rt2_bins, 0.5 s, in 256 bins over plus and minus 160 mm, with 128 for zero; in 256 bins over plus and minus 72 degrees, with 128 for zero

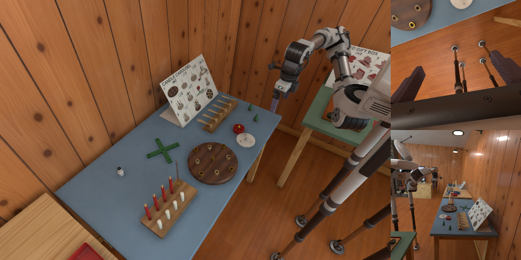R 490 106 385, 0 0 -100, 0 -100 0, 110. Base. Camera 270 906 990, 45 -53 -72, -76 -65 0

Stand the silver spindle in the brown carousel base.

0 128 128 128 128 128 128 0 129 139 128
